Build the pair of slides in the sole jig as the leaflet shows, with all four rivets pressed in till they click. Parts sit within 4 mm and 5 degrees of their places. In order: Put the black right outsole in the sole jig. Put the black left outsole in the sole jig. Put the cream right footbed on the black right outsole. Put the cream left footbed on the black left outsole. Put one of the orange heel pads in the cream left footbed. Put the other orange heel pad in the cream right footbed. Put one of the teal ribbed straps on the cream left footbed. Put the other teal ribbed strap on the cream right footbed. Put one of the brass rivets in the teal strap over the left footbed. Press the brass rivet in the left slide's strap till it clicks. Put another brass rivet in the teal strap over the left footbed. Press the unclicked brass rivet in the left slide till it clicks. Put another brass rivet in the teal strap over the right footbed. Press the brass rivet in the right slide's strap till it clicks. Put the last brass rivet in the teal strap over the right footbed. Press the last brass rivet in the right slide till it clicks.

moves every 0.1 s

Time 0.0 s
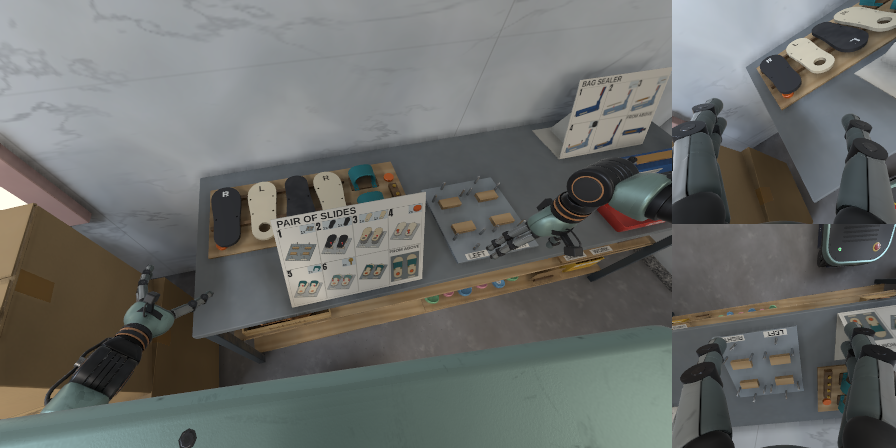C558 R611647329500600500401500487126t500425646i512574647m488574647e636556261 L401663312504550587589537475126t500575645i512426647m488426647e391599190

R500499499 L500499499
hold
R498502497
R497505494
R495509491499501501500
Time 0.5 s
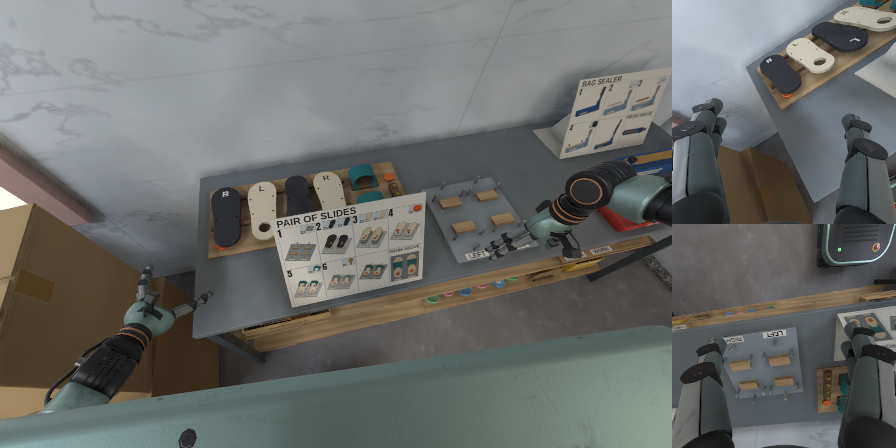C558 R611648328500600500401500487126t500425646i512574647m488574647e636556261 L401663312504550587589537475126t500575645i512426647m488426647e391599190

R493512489499502501500
R491516486499502501500
R490519482499502501500
R487522480499503502500
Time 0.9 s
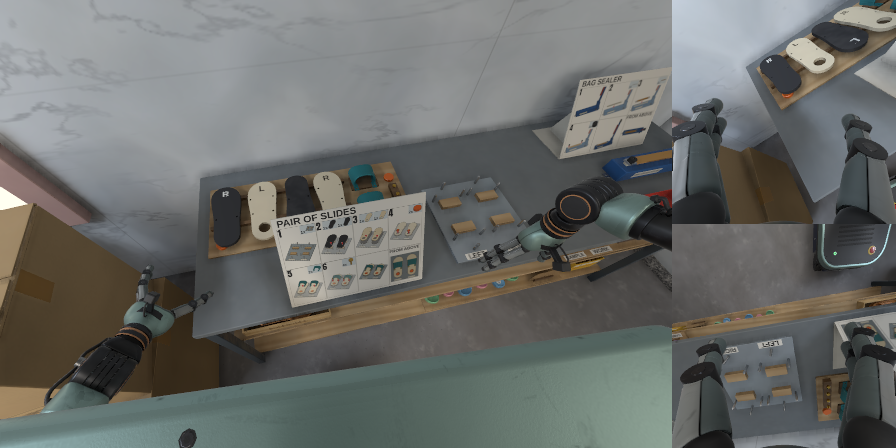C558 R607655323498600498401498490126t500425646i512574647m488574647e635564257 L401663312504550587589537475126t500575645i512426647m488426647e391599190

R484524477499503502500
R481525476499504502500
R479526473499505502500
R477526472499505502500
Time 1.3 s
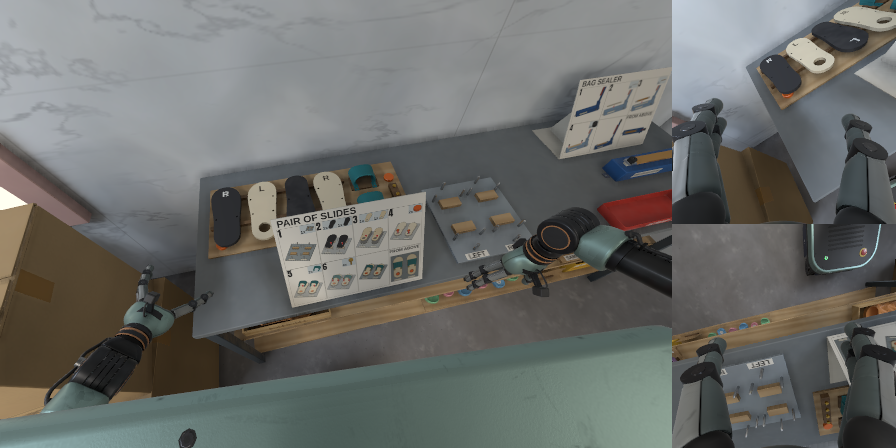C558 R600666313495600497400495496126t500425646i512574647m488574647e633576248 L401663312504550587589537475126t500575645i512426647m488426647e391599190

R475524471500506502500
R472524471500507502500
R470522471500508502500
R469519471500509502500
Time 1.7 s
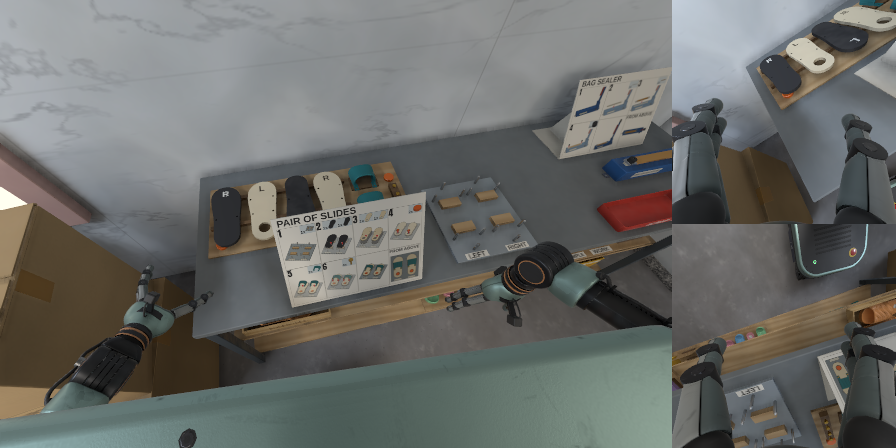C558 R588676301492600497401492506126t500425646i512574647m488574647e625590236 L401663312504550587589537475126t500575645i512426647m488426647e391599190

R469517471501510502500
R470514473501511502500
R470511474501512501500
R471508477501512501500
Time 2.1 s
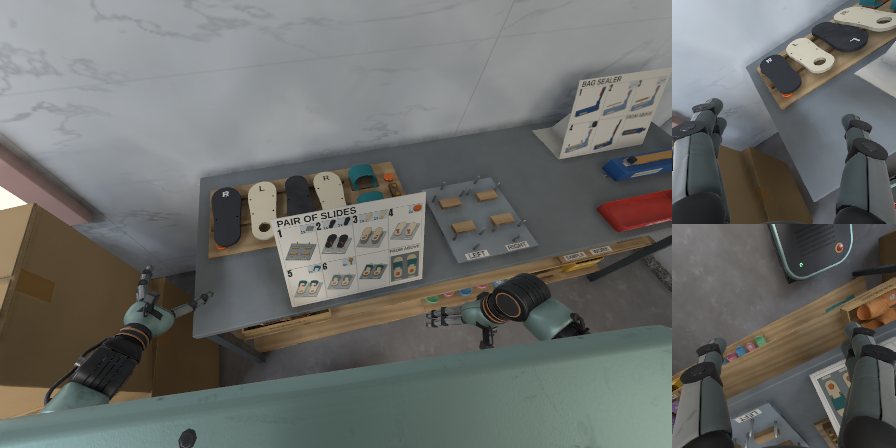C557 R576683290489599500403489521126t500425646i512574647m488574647e614600222 L401663312504550587589537475126t500575645i512426647m488426647e391599190

R472506478501513501500
R475503479501514500500
R477501481501514499500
R479499483501514499500
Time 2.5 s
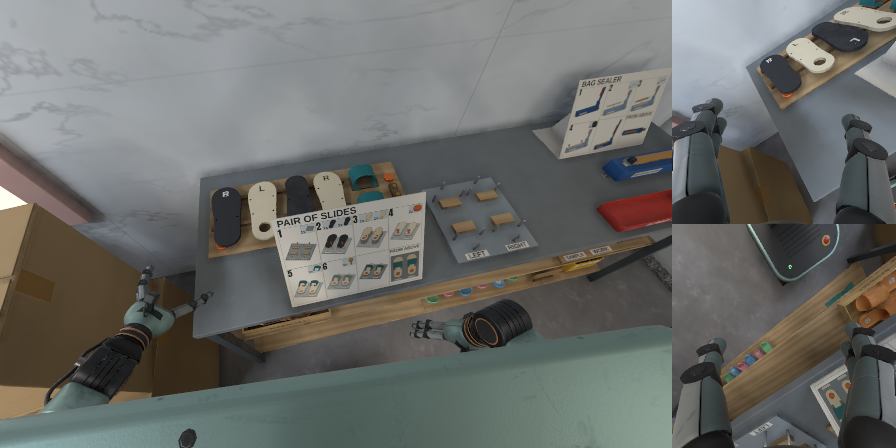C557 R565684281490599504409489540126t500425646i512574647m488574647e599606208 L401663312504550587589537475126t500575645i512426647m488426647e391599190

R482497485500515499500 L500500500
R484496486500515499500
R487495487500514498500
R489495489500513498500
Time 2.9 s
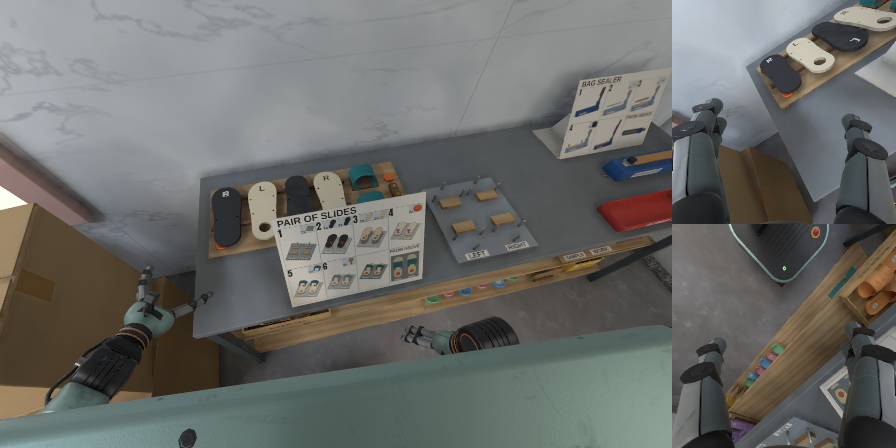C557 R558683276493600506419490558126t500425646i512574647m488574647e583607197 L401663312504550587589537475126t500575645i512426647m488426647e392599191

R492495490500512498500
R494495491499511498500
R495495492499510498500
R497495494500509498500
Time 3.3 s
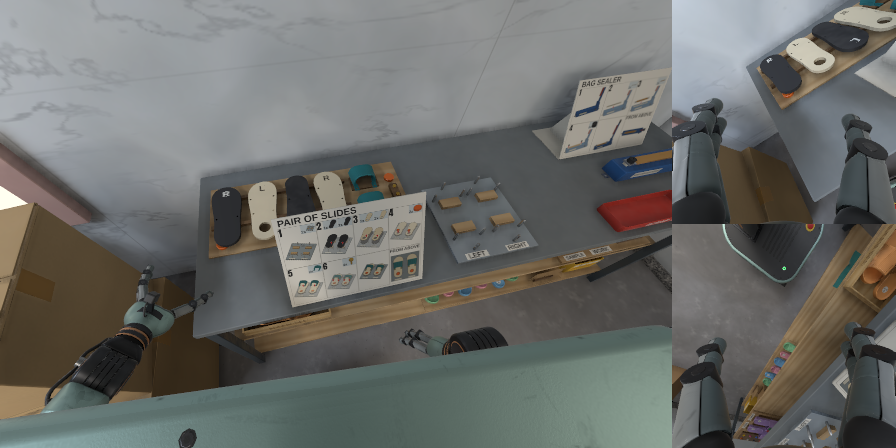C557 R555681272497600506430493571126t500425646i512574647m488574647e571606192 L401663312504550587589537475126t500575645i512426647m488426647e392599191

R498496495500507498500
R499497496499505499500
R499498497499504500500
hold
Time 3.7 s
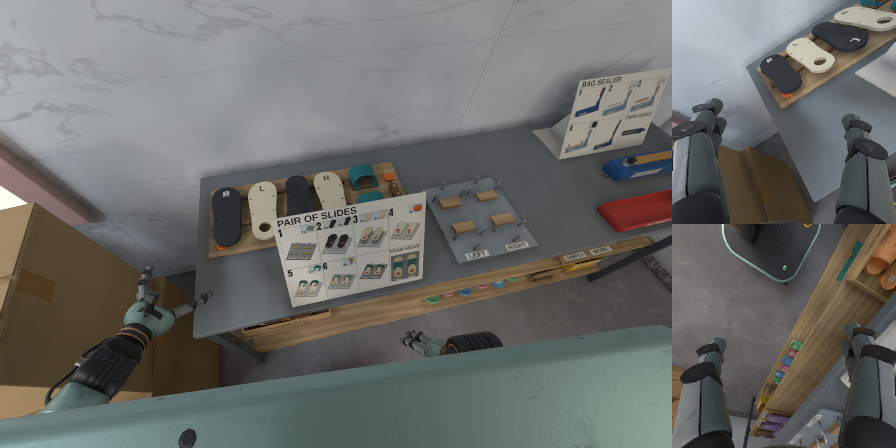C557 R554680270499600506436495577126t500425646i512574647m488574647e566605190 L401663312504550587589537475126t500575645i512426647m488426647e392599191

hold
hold
hold
L491504505496489496500t500494500i500506500m500506500
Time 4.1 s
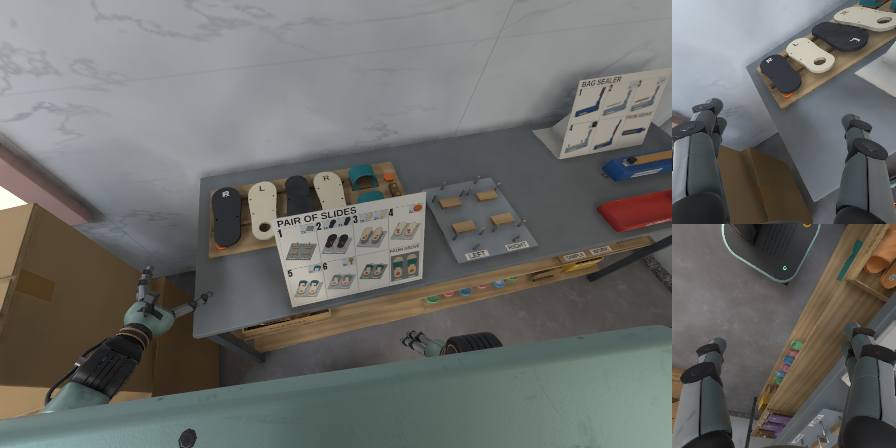C557 R554680270499600506437495577126t500425646i512574647m488574647e565605189 L401664312503550586590537476126t500575645i512426647m488426647e392599191

L480510511492477492500t500490501i500508501m500508501
L471518514488469489500t500492503i500506502m500506502
L465525513485465486500t500500499i500501500m500501500
L461532513484463482500t500499499i500503499m500503499
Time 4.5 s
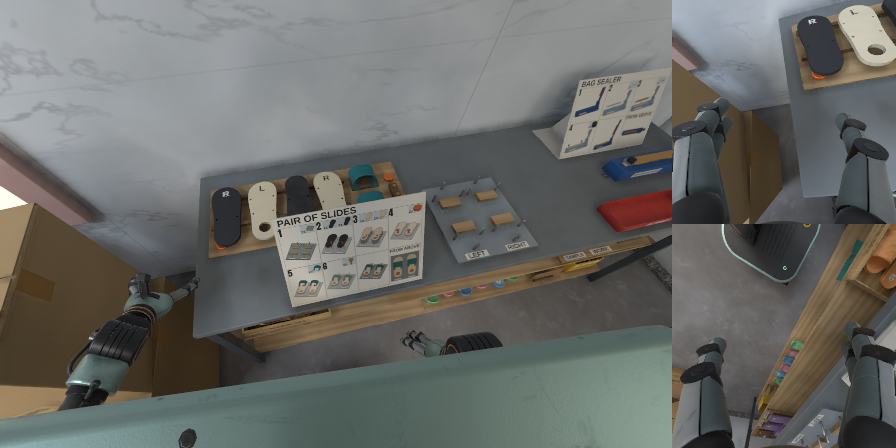C557 R554680270499600506437495577126t500425646i512574647m488574647e565605190 L387673317477567571597518515117t500567647i512433648m488433648e399609198

L461535512485464481500t500500498i500502499m500502499
L466532512487469481500t500497499i500503499m500503499
L473525510489476484500t500497500i500503500m500503500
L485513506493486491500t500489502i500508501m500508501
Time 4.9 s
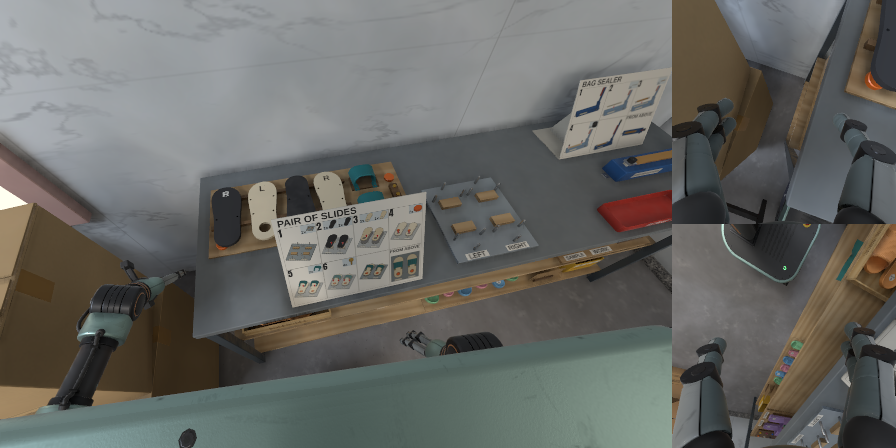C558 R554680270499600506437495577126t500425646i512574647m488574647e566605189 L374686321472584546586500551110t500564646i512437647m488437647e401617216

Lt500499500i500501500m500501500
L501499499500499500500t500495501i500505501m500505501
Lt500487501i500511501m500511501
Lt500502499i500498499m500498499
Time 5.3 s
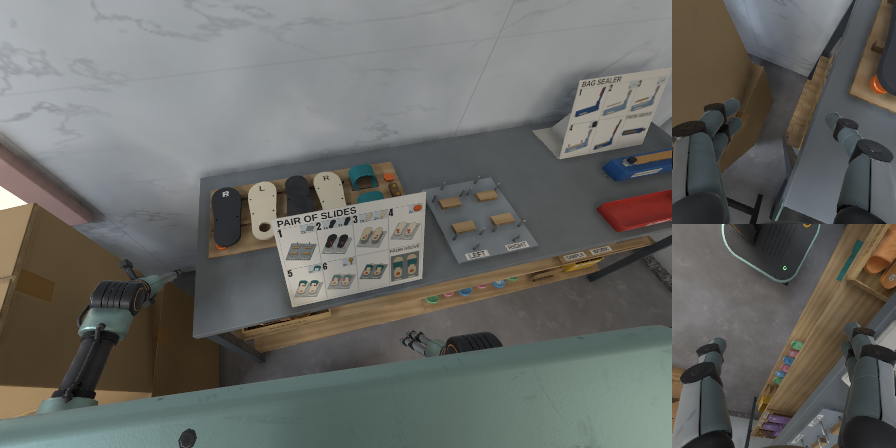C557 R554680270499600506437495577126t500425646i512574647m488574647e565605189 L373686321472585545585500553091t500554647i512446648m488446648e400618219

hold
hold
Lt500504499 B502498495
B508494482
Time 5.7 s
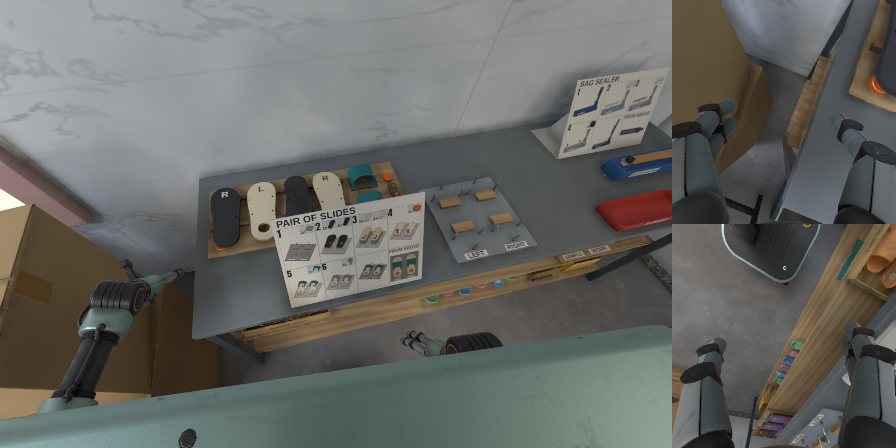C557 R554679270499600506437495577126t500425646i512574647m488574647e566605190 L374686321472585545585500553107t500562645i512439647m488439647e401618218

B515487465
R503500502500500500500 B521481450
B525477440
R503501503 B527476436
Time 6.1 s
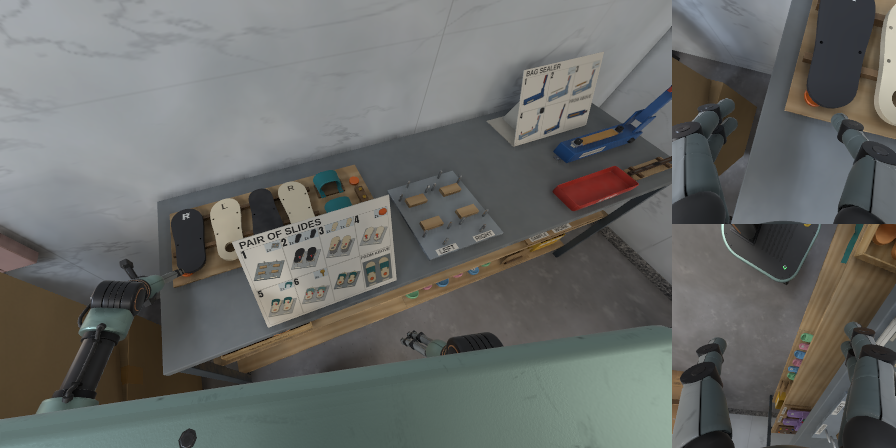C557 R555679270499600506437495577126t500425646i512574647m488574647e566605189 L374686321472585545585500553107t500563645i512439646m488439646e400618214

B525479442
B519484454
B511490471
hold
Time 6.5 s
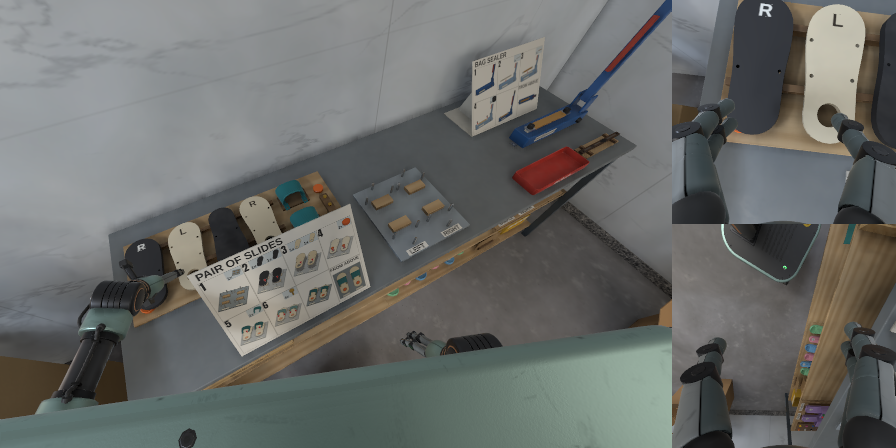C558 R554680268499600506437495577126t500425646i512574647m488574647e564604187 L373686320471585545585500553107t500563645i512439646m488439646e400618216

hold
hold
hold
hold
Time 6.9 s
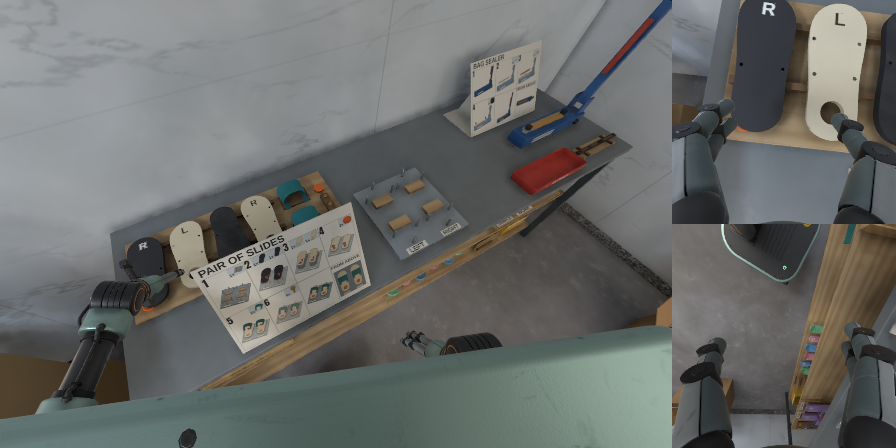C557 R554679270499600506437495577126t500425646i512574647m488574647e566605190 L373686321472585545585500553107t500563645i512439646m488439646e401618219

hold
hold
hold
hold
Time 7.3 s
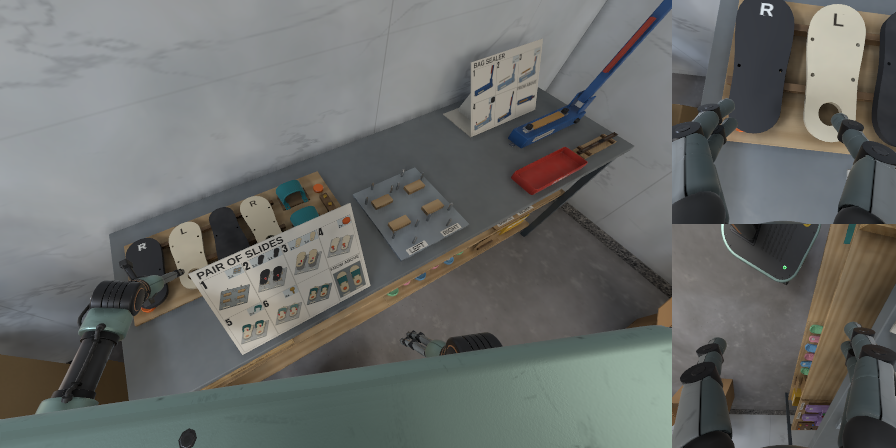C558 R554680269499600506437495577126t500425646i512574647m488574647e565605189 L373686321472585545585500553107t500563645i512439646m488439646e400618218

hold
L489498508
L477497518
L466496527
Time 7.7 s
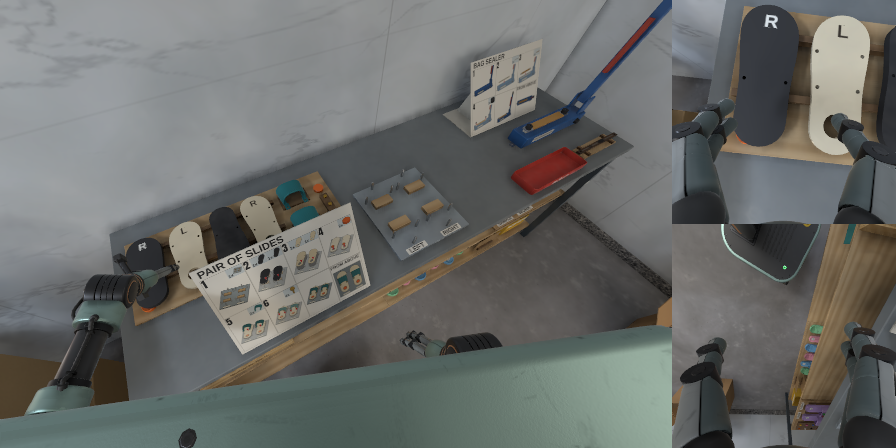C557 R554680270499600506437495577126t500425646i512574647m488574647e565605189 L367686326472585545585500553107t500563645i512439646m488439646e399617222

L461497529
L462499528500499500500
L467502524
L479505516
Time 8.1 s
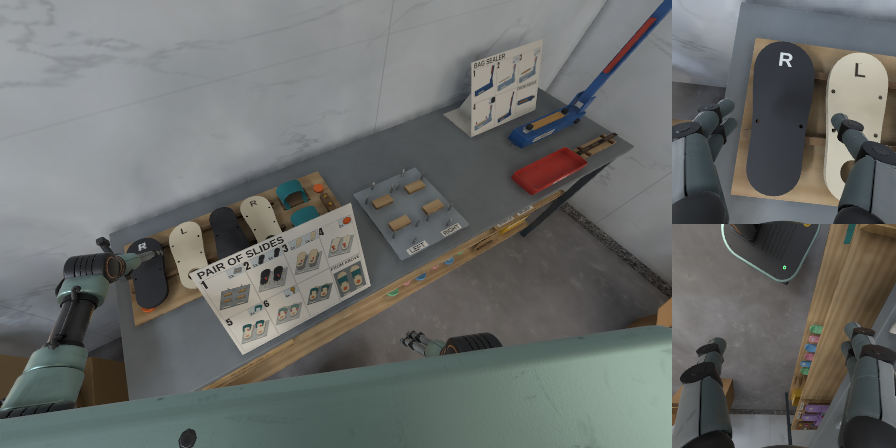C558 R554679269499600506437495577126t500425646i512574647m488574647e565605189 L353686336472585545584500554107t500563645i512439646m488439646e396616237

L491507507
L498507501
L500506500
hold
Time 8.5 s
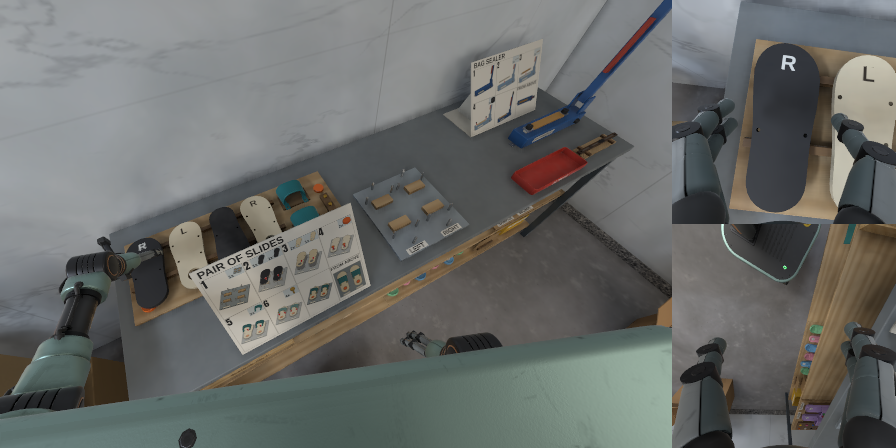C558 R554679269499600506437495577126t500425646i512574647m488574647e565605189 L350690338472585545584500554107t500563645i512439646m488439646e396615242

L501501499
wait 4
L501498499
L501497499
hold
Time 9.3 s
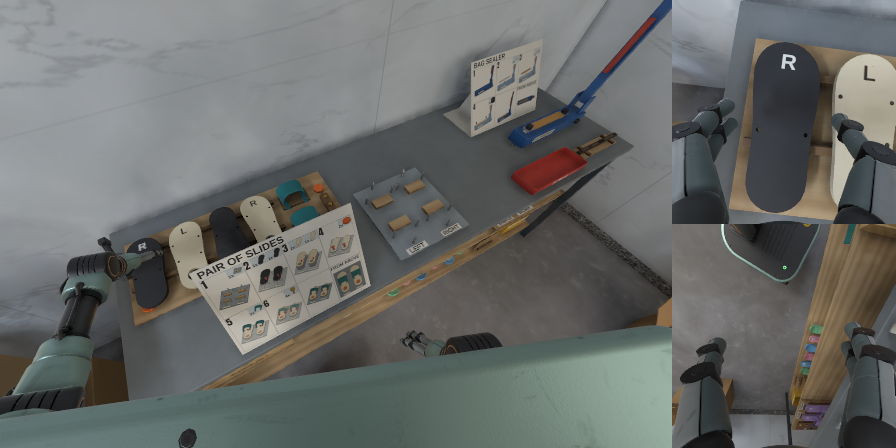C558 R554679269499600506437495577126t500425646i512574647m488574647e565605189 L350690338472585545584500554107t500563645i512439646m488439646e396616242

hold
L501499499
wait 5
L501509500
L501519500
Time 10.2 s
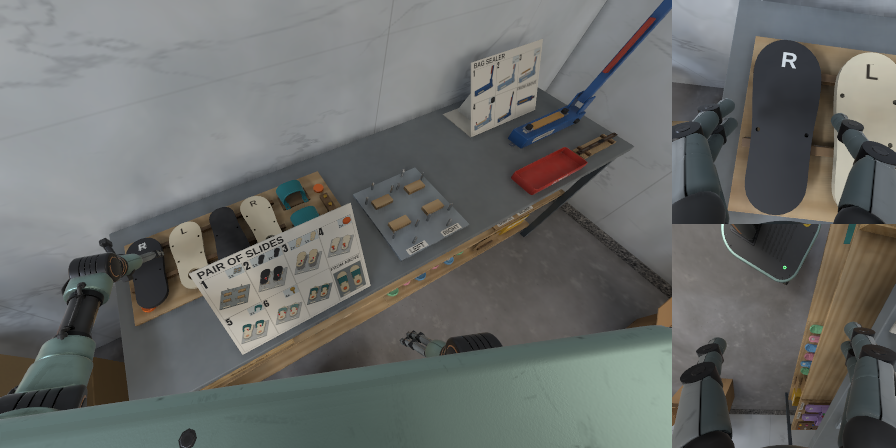C557 R554679270499600506437495577126t500425646i512574647m488574647e565605189 L350691338471585545584500554107t500563645i512439646m488439646e397616243

L501523501
L500521501
L500519500
L500516499
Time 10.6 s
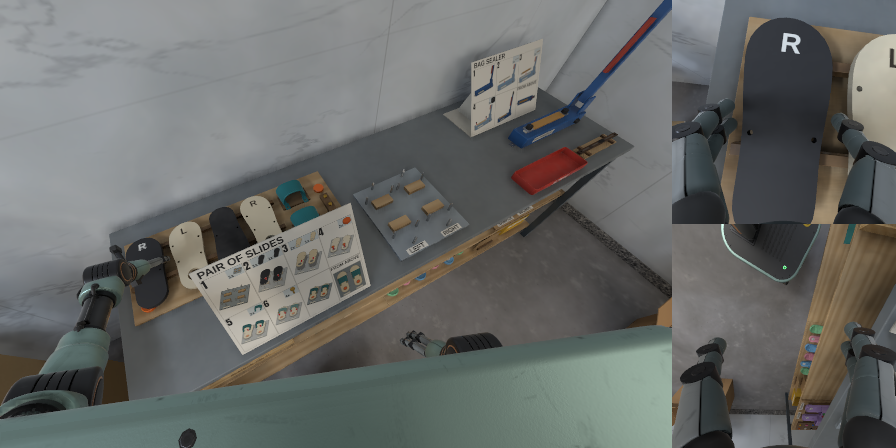C558 R554679269499600506437495577126t500425646i512574647m488574647e565605189 L350701338472585545584500554107t500563645i512439646m488439646e400616249

L501508499
L501502499499500500500
hold
Lt500493500i500505500m500505500
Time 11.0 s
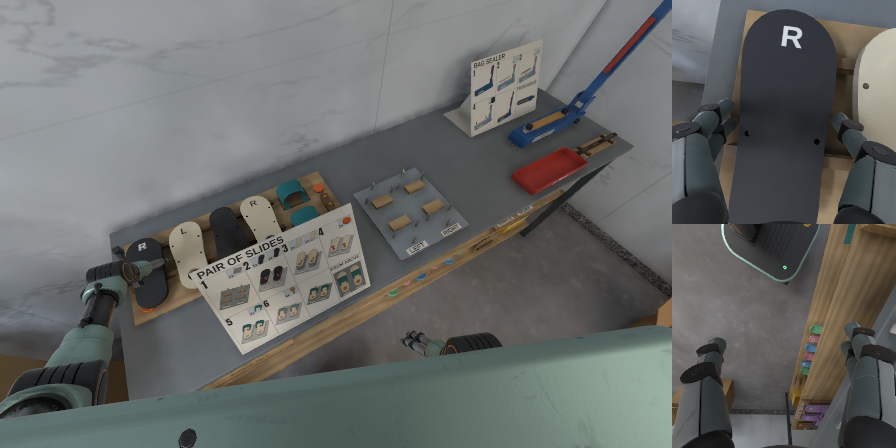C558 R554679269499600506437495577126t500425646i512574647m488574647e565605189 L350703338472585544584500554107t500563645i512439646m488439646e401616251

Lt500486500i500512500m500512500
Li500512500m500512500
Lt500498501i500502501m500502501
Lt500490501i500506501m500505501
Lt500482501i500512502m500511502
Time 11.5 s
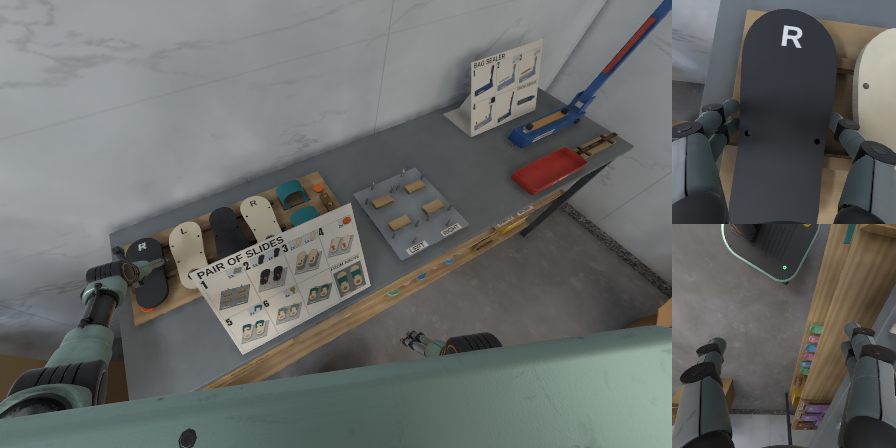C558 R554679269499600506437495577126t500425646i512574647m488574647e565605189 L350703338472585544584500554095t500556646i512444647m488444647e401616251

Lt500481500i500514501m500513501
Lt500479499i500517500m500516500
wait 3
L501491500
L502483500
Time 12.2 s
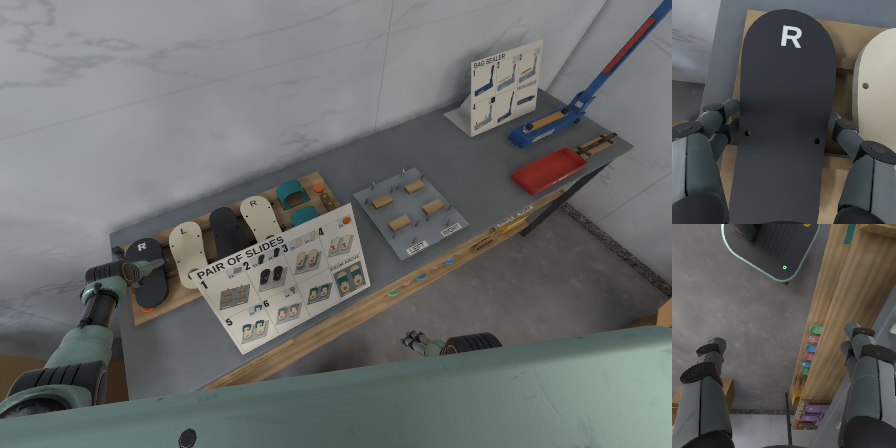C558 R554679269499600506437495577126t500425646i512574647m488574647e565605189 L350702338472585544584500554092t500555646i512445647m488446647e401616250

L505476500500498501500
L511472500500496500500
L518464501500494500500
L524459502500492500500
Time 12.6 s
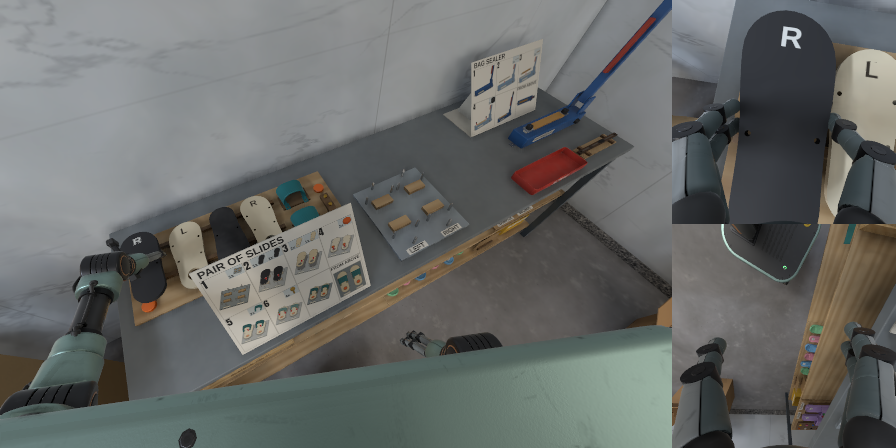C558 R554679269499600506437495577126t500425646i512574647m488574647e565605189 L354690339469585542581500558092t500555646i512445647m488446647e400617243

L525466502500492500500
L522476502500493500500
L513488501500495500500
hold
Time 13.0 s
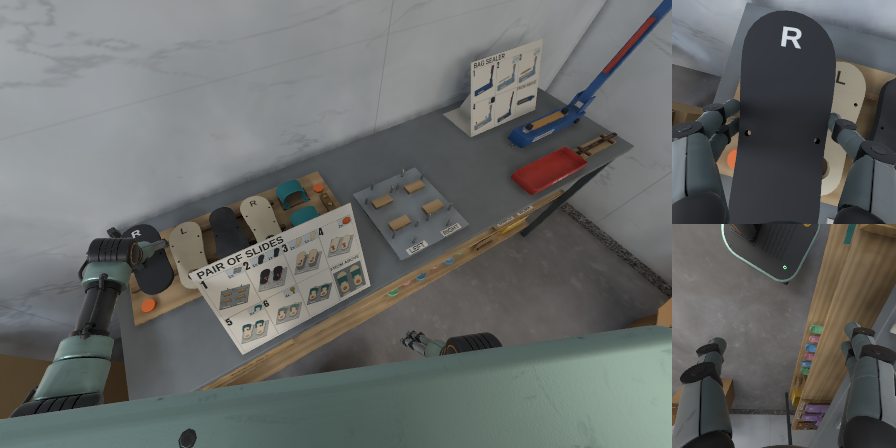C558 R554680270499600506437495577126t500425646i512574647m488574647e565605189 L362680339465585539575501566092t500555646i512445647m488446647e402619240

hold
hold
hold
hold
hold
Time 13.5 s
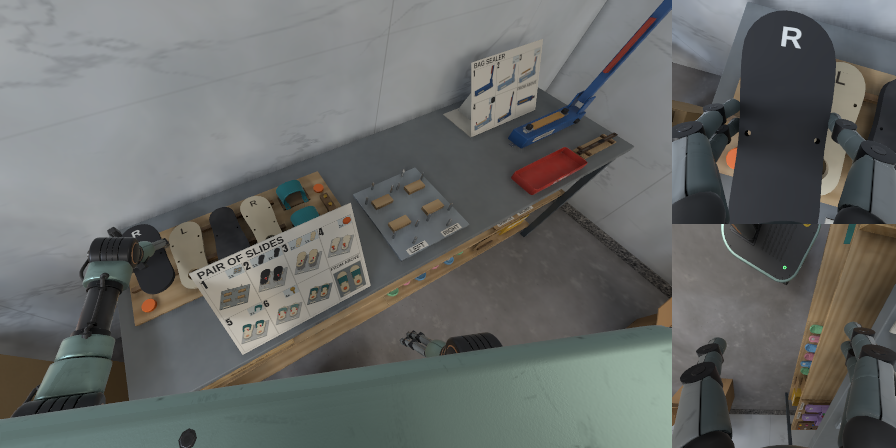C558 R554679269499600506437495577126t500425646i512574647m488574647e565605189 L362680340465585539575500566092t500555646i512445647m488446647e402619240

B503496496
B507488488
B512479480
B516470472
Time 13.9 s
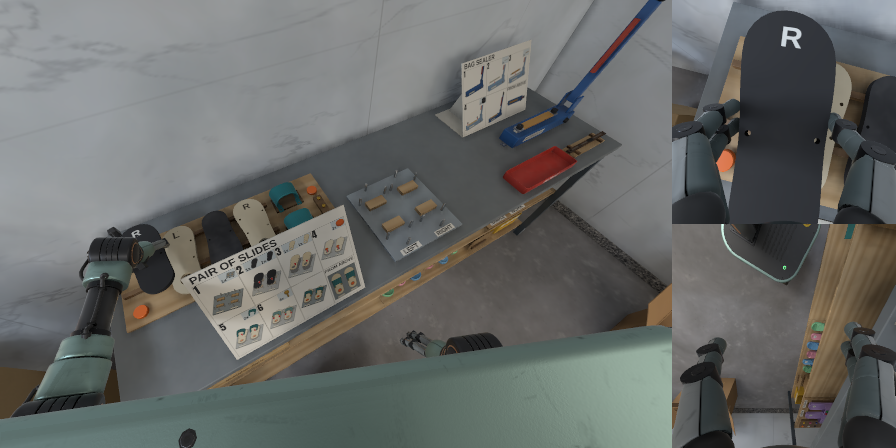C557 R555679270500600506437495577126t500425646i512574647m488574647e568605190 L363681340465585539575500566092t500555646i512445647m488446647e404619242

B520463464
B524455457
B527449452
B529444447
